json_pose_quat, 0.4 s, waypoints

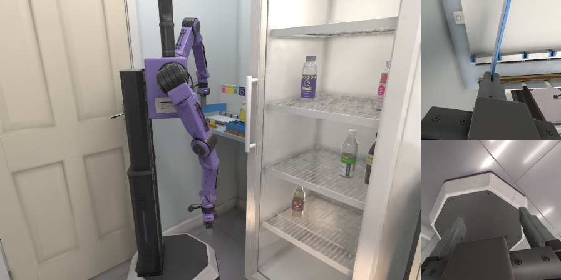R 200 -90 469, 0 0 -100, 0 -100 0, 94. L 240 560 1011, 0 0 -100, 32 -95 0, 3. Base. Camera 109 -1268 1341, 9 95 -30, 99 -10 -2
{"right": {"position": [0.200, -0.090, 0.469], "rotation": [0.000, 1.000, 0.000, 0.000], "gripper": 0.094}, "left": {"position": [0.240, 0.560, 1.011], "rotation": [0.002, -0.987, -0.163, 0.000], "gripper": 0.003}, "base": [0.000, 0.000, 0.000]}

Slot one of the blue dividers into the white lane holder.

{"right": {"position": [0.199, -0.089, 0.469]}, "left": {"position": [0.228, 0.604, 0.993], "rotation": [0.001, -0.956, -0.292, 0.000], "gripper": 0.000}}
